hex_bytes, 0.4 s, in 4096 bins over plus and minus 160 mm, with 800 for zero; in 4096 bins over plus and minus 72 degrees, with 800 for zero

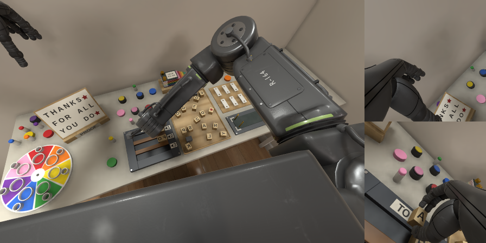R -140 545 283, -1 100 0, -36 -1 93, 31, tips 12 18 104, 20 61 106, 6 61 106, -8 34 55, -17 33 50. L -345 197 297, 0 100 0, 22 0 -98, 81, tips 13 10 103, 18 -89 104, 3 -90 105, -11 -90 102, -24 -88 86. Base. Head -13 61. Camera 591, 0 88 48, 100 0 0

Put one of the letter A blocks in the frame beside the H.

7FF7FE8148027FC800BC180B83380D8017B78008017B5801800800800800800800800800800800800800000800800800800800800800800800800800800800800800800800800800800
